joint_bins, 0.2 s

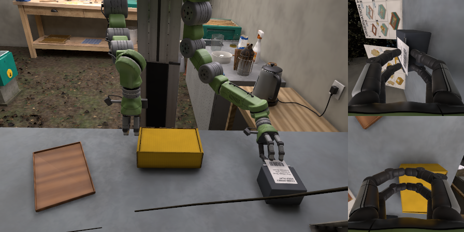R joints -20 39 36 33 46 -130 -120, 646 0 144, 7 1 -100, -99 -12 -7, 0, tips 18 -8 131, 18 5 131, -18 6 132, -18 -6 132. L joints 44 0 46 39 80 -46 -63, 645 529 79, 95 8 -31, -31 -3 -95, 19, tips 18 17 147, 18 -18 147, -18 -18 146, -18 19 146. Torso joints 732. Base. Camera 1342 165 674, -84 -2 -54, -7 100 6

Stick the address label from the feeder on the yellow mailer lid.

128 128 128 128 128 128 128 1 128 128 128 128 128 128 128 128 128 128 128 128 128 128 128 128 128 128 128 20 128 126 128 128 130 128 128 130 128 128 126 128 128 128 128 128
